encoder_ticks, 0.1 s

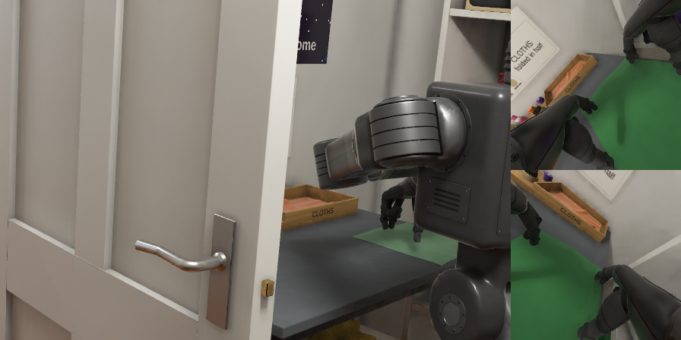R joints 25 41 -6 96 45 -75 -2, 520 -377 47, 1 0 -100, 98 19 1, 90, tips 15 -6 124, 24 99 125, 6 99 125, -10 40 66, -22 39 60. L joints 71 -15 -87 70 30 -86 84, 468 -200 46, 1 0 -100, -100 2 -1, 90, tips 15 6 125, 24 -99 126, 6 -99 125, -10 -40 66, -21 -39 60. Torso joints 300. Base. Camera -929 1049 537, 84 -50 -20, -50 -86 8
2329,2516,1983,3135,2564,1192,2022,90,15,-6,124,24,99,125,6,99,125,-10,40,66,-22,39,60,2853,1878,1055,2840,2395,1072,3007,90,15,6,125,24,-99,126,6,-99,125,-10,-40,66,-21,-39,60,300,0,0,2048

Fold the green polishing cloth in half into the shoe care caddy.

2310,2513,1985,3130,2559,1213,2016,89,15,-6,124,24,98,125,6,99,125,-10,40,66,-21,39,60,2838,1873,1043,2825,2385,1088,3013,90,15,6,125,24,-99,126,6,-99,125,-10,-40,66,-21,-40,60,300,0,0,2048
